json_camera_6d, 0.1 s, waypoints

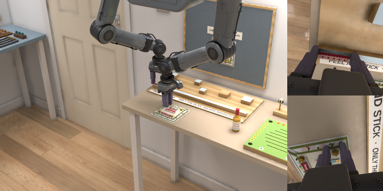R 121 39 1865, 4 88 48, 64 -39 66, 23. L 85 -69 2013, 4 87 49, 78 28 -56, 69. Base. Camera 963, -4 -87 -48
{"right": {"position": [0.121, 0.039, 1.865], "rotation": [-0.769, -0.281, 0.575, 0.639, -0.392, 0.662], "gripper": 0.023}, "left": {"position": [0.085, -0.069, 2.013], "rotation": [0.620, -0.401, 0.675, 0.784, 0.277, -0.555], "gripper": 0.069}, "base": [0.000, 0.000, 0.000]}

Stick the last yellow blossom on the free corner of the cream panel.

{"right": {"position": [0.121, 0.040, 1.866], "rotation": [-0.769, -0.284, 0.573, 0.638, -0.395, 0.661], "gripper": 0.019}, "left": {"position": [0.084, -0.069, 2.012], "rotation": [0.621, -0.401, 0.673, 0.783, 0.274, -0.559], "gripper": 0.063}, "base": [0.000, 0.000, 0.000]}
